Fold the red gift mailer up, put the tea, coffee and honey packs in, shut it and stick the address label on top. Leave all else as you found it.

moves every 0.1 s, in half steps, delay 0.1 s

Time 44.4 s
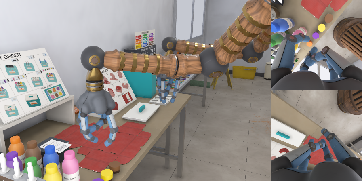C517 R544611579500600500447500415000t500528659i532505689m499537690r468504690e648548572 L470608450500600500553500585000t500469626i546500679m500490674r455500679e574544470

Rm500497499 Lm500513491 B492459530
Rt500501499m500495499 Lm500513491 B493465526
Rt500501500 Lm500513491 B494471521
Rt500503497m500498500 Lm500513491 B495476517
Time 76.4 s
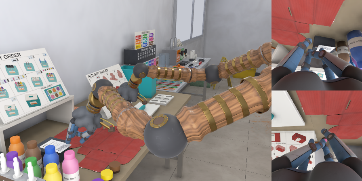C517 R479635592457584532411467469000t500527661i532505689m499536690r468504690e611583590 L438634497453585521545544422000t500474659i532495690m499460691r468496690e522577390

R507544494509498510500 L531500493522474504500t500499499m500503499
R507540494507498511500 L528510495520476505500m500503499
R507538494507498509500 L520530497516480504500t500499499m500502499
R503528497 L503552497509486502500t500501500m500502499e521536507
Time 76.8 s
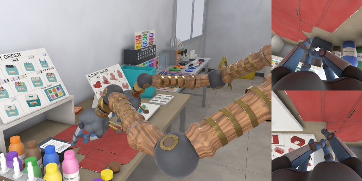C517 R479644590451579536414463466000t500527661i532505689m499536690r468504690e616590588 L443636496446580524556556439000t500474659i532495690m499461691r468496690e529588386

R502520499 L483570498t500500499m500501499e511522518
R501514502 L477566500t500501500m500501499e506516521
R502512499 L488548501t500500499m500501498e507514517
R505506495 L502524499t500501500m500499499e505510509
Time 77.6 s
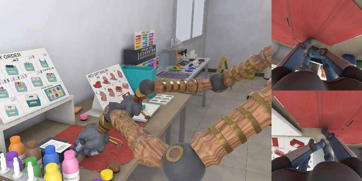C517 R482648588451579538414462466000t500527661i531506689m499536690r468504690e618594587 L442651496445580525556557441000t500475659i531494689m499463689r468496690e532594387

R536500488500510500500e510508499 L507498502500510500500t500497500m500504500
R542500486500512500500 L507498502500512500500i502502501m500504500
R545500483499512498500 L507498504500512500500t500502503m500504500
R545500483499512498500i502499501 L509498504500512500500t500499499m500502500
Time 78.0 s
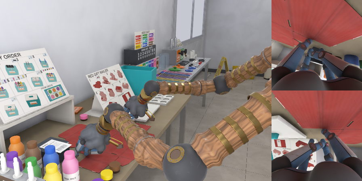C517 R491648585454579541411462474000t500527661i531506689m499536690r468504690e623598587 L443651497447580529551558436000t500473660i531494689m499465690r468496690e532593385

R543498484502512499500 L509498504500512500500t500499499i503502501m500499500
R543500484502512499500i503498501 L507498504500512500500i504502501m500501500
R541500483499512498500 L507500504500512500500t500499499i501503500
R538500486499512498500e507510496 L508500506500512500500i500503499
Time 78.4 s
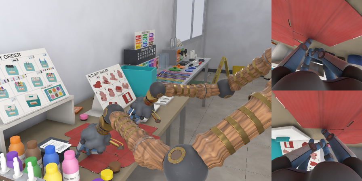C517 R500648582458579545409462482000t500527661i531506689m499536690r468504690e628602585 L445651498450580534545558432000t500473660i531494690m499464690r468496690e532592383

R532500487500510500500 L507498504500510500500t500498499i502503500
R523500492i503497501 L507498502i505503501
R511500495499502498500i503497501 L504498501500502500500i505502501m500503500
Li505502501
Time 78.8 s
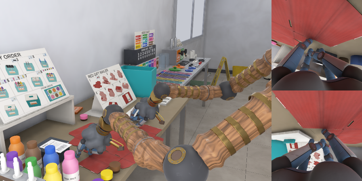C517 R505648580460579547409462486000t500527661i531506690m499536690r468504690e630604585 L446651499452579537542558430000t500472660i531495689m499463690r468496690e532592383

R502500499i505497501 Lt500499499m500504499
Ri504496500 Lt500499499i503502501m500504499
R508500508i506496501 L508500508
R518500522i505496501 L518500522
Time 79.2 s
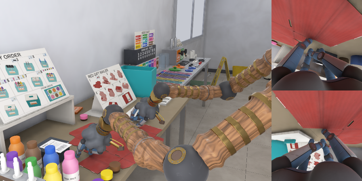C517 R505648581460579547408462486000t500527661i532506689m499536690r468504690e630604585 L446651499452580537542558430000t500473660i530495689m499464690r468496690e532592383

R525500532 L527498532t500500499i504502501e494500524
R525500537502498499500 L532498535500498500500i506501502e495500526
R525500539i502497501 L532500533t500499499
R523500537500498500500 L531500531498498501500i506501501
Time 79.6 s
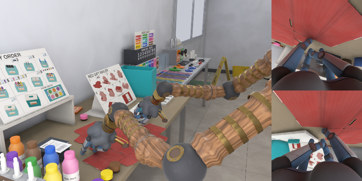C517 R510648588460579547409462485000t500527661i533505690m499536690r468504690e637605588 L452651506451579536542558430000t500473660i531495690m499464690r468496690e532593387

R522502535500496500500i502497500 L531500531
R523502537i503497500e526496518 L529500531500498500500
R519500530i503497500 L523500525
Ri502496500 L511500511500498500500i504501501
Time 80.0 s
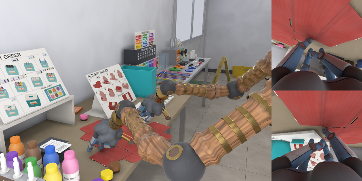C517 R514648595459579546409462484000t500527661i533505689m499536690r468504690e643605591 L458651512451580535543558431000t500473660i531495689m499464690r468496690e532595391

Ri500497500
Ri502498501 Li503501501
R502500499
R502500501500498500500i502499501 L504500499500498500500
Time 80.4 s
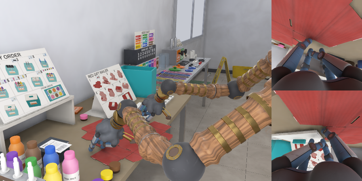C517 R514648595459579546409462484000t500527661i532504689m499536690r468504690e643605591 L458651513451580535544558431000t500473660i532494689m499464690r468496690e532595391

R505500503500494500500 L510498497500494500500i504502501
R505500503500492500500 L515498496500492500500i505502502
R505498503500492500500 L517498495498492501500
R505498503500492500500 L517500495498492501500
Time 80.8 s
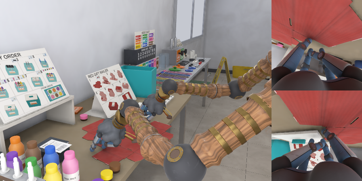C517 R515648596457579544410462479000t500527661i532505690m499536690r468504690e645605592 L460651512449580533548557433000t500473660i534494690m499464690r468496690e534597392

R505498503500492500500 L516500498500492500500i501503500e502502506
R507500502500492500500 L517500495500494500500i498503499
R510500499500492500500 L524500489500494500500i496504499
R512500497502494499500 L529500484500494500500i506502501
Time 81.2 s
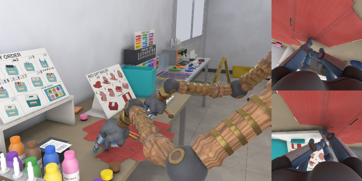C517 R516648596454579541411462474000t500527661i531505689m499536690r468504690e649604594 L464651511448580530551558436000t500473660i526496689m499464690r468496690e535599391

R512498497502494499500 L531498483500494500500t500500499i509501501
R511498495500494500500 L531498485498494501500t500499499i511500502
R511498495500494500500i503499501 L532498487498494501500t500500499i509499501
R509500495500492500500 L531500483500492500500t500499499i509499501e511510493
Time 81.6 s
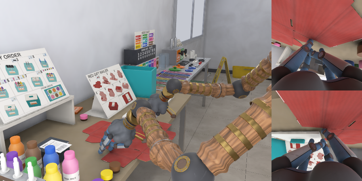C517 R518648596452579540412462470000t500527661i532505690m499536690r468504690e652605594 L471651508446580527554558438000t500473660i528496689m499464690r468496690e539602389

R507500494500492500500 L530500479500492500500i506499501
R506498490500492500500i504499501 L527498478500492500500i507500501
R503498489500492500500i505499501 L527500478499492498500
R502500493500494500500i505499501 L522500483500494500500
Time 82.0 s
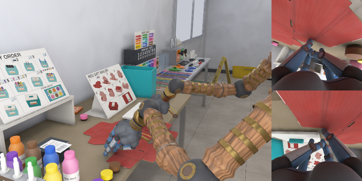C517 R519648594450578537415462464000t500527661i532505690m499536690r468504690e655605595 L477651503445580524557558442000t500473660i528494689m499464690r468496690e542605386

R503500495499496498500i506499501 L515500488500494500500i505501501
R501500496499496498500i505499501 L509500493
R499500498500498500500 L505498496i506502501
hold
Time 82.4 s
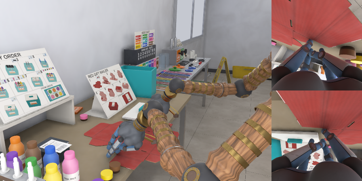C517 R519648593450579535415463462000t500527661i532505690m499536690r468504690e655604596 L479651502444580523559558443000t500473660i527494689m499464690r468496690e544607385

R501500498 Lt500498499i507502501
Ri504498500 Li508501501
L504500499t500499499i509501501
L512500497i510501501
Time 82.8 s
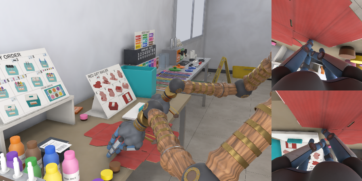C517 R519648593449579535415462462000t500527661i532505689m499536690r468504690e655604595 L479651502444580523559558443000t500473660i527494689m499464690r468496690e544607385

R500484500i503499500 L510484497i510501500
R498460501i505499501 L500458500i512501501e481480505
R496450501i500500501 L492450500i509500501
R496462501i498501500 L492464500i500499500
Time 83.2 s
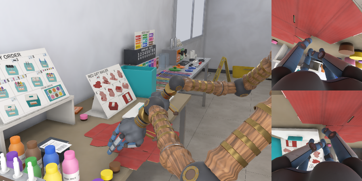C517 R519642593449579535415462462000t500527661i536504690m499536690r468504690e653602597 L479645502444580523559558443000t500473660i536495690m499464690r468496690e542604385

R500480500i496501500e488488509 L498480501
R500490500
Li497500500
hold
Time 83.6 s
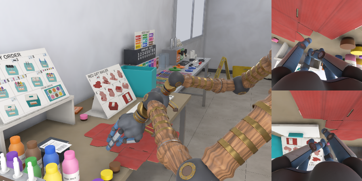C517 R518639594450579535415463462000t500527661i532505690m499536690r468504690e652600598 L479642502444580523559557443000t500473660i533494690m499464690r468496690e541604385

hold
hold
hold
L499500498
hold
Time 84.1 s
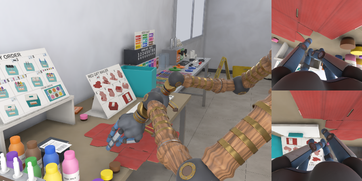C517 R518640594450579535415463462000t500527661i532505690m499536690r468504690e653600598 L479642502444580523559558443000t500473660i532495690m499464690r468496690e541604385

hold
hold
B499496500
B498484500
B496469500
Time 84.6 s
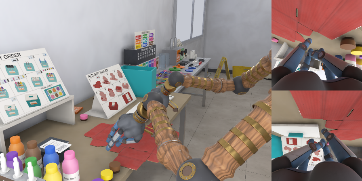C517 R519639594450579536415463462000t500527661i532505690m499536690r468504690e654600601 L479643502444580523559558443000t500473660i532495690m499464690r468496690e542604387

L505496505498500501500 B495460500
B495462500
Lm500503499 B497474500
R498496492
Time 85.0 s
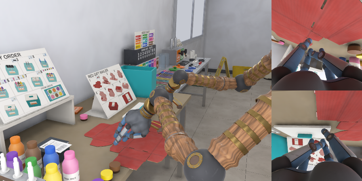C517 R528640609449579535415462463000t500527661i532505690m499536690r468504690e662600614 L489642517444580522559557443000t500473660i532495690m499464690r468496690e550604401

hold
hold
Lt500499499
hold
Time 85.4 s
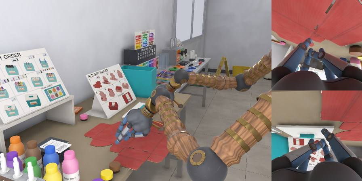C517 R527639607450579535415463462000t500527661i532505690m499536690r468504690e662600613 L487643515444580523559557443000t500473660i532495690m499465690r468496690e550604400

Lt500498499
L502498501
hold
hold
